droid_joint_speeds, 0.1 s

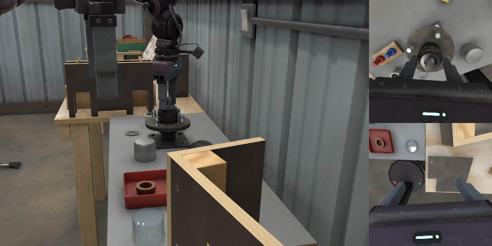R joints -5 135 21 118 -76 45 126, 390 -323 300, 0 0 -100, 14 -99 0, 110. L joints 117 34 -128 90 -69 22 111, 538 224 119, 0 0 -100, -51 -86 0, 55. Torso joints 702. Base. Camera 414 -759 382, 16 94 -31, 99 -17 1

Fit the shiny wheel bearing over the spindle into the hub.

[0.01, 0.00, 0.00, 0.01, 0.00, 0.00, 0.00, 0.00, 0.00, 0.00, 0.00, 0.01, 0.00, 0.00, 0.00, 0.50, 0.000, 0.000, 0.000, 0.00]
